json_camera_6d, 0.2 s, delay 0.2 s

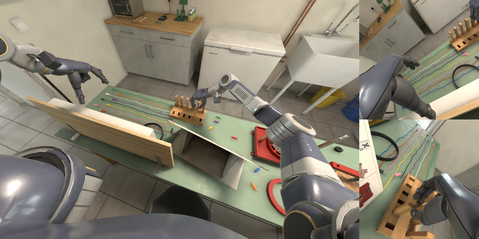R 108 -81 737, -5 57 82, -94 -30 15, 19, tips 15 30 125, 23 64 126, 6 64 126, -10 40 66, -21 39 60. L -319 -109 446, 0 59 81, -33 77 -55, 96, tips 15 12 123, 23 -106 124, 6 -106 125, -10 -40 66, -21 -39 60. Base. Camera 1470, 0 -58 -81
{"right": {"position": [0.108, -0.081, 0.737], "rotation": [-0.331, 0.765, -0.552, -0.942, -0.300, 0.148], "gripper": 0.019, "thumb": [0.015, 0.030, 0.125], "index": [0.023, 0.064, 0.126], "middle": [0.006, 0.064, 0.126], "ring": [-0.010, 0.040, 0.066], "little": [-0.021, 0.039, 0.060]}, "left": {"position": [-0.319, -0.109, 0.446], "rotation": [0.946, 0.263, -0.192, -0.325, 0.766, -0.555], "gripper": 0.096, "thumb": [0.015, 0.012, 0.123], "index": [0.023, -0.106, 0.124], "middle": [0.006, -0.106, 0.125], "ring": [-0.010, -0.040, 0.066], "little": [-0.021, -0.039, 0.060]}, "base": [0.000, 0.000, 0.000]}

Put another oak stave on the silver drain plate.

{"right": {"position": [0.109, -0.079, 0.739], "rotation": [-0.327, 0.766, -0.553, -0.944, -0.297, 0.147], "gripper": 0.019, "thumb": [0.014, 0.029, 0.125], "index": [0.023, 0.063, 0.126], "middle": [0.006, 0.064, 0.126], "ring": [-0.010, 0.041, 0.066], "little": [-0.022, 0.039, 0.060]}, "left": {"position": [-0.318, -0.109, 0.445], "rotation": [0.946, 0.264, -0.190, -0.325, 0.766, -0.555], "gripper": 0.096, "thumb": [0.015, 0.012, 0.123], "index": [0.023, -0.106, 0.124], "middle": [0.006, -0.106, 0.125], "ring": [-0.010, -0.040, 0.066], "little": [-0.021, -0.039, 0.060]}, "base": [0.000, 0.000, 0.000]}
